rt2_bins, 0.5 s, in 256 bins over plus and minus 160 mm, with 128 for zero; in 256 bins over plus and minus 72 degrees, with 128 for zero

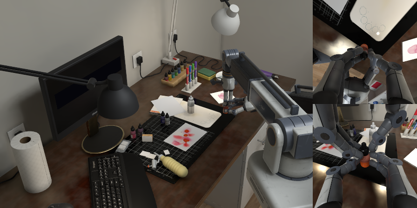R 663 170 83, 39 84 -38, 91 -42 0, 18, tips 0 -18 145, 12 17 146, -12 17 147. L 667 176 117, 1 1 -100, 98 -20 1, 12, tips 0 15 145, 12 -12 147, -12 -15 147. Camera -788 723 1113, 83 -12 -54, -17 -98 -4

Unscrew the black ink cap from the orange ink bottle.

0 128 128 128 128 128 128 249 128 128 128 128 128 128 128 128 128 127 127 129 128 128 77 205 128 132 128 128 121 128 128 124 128
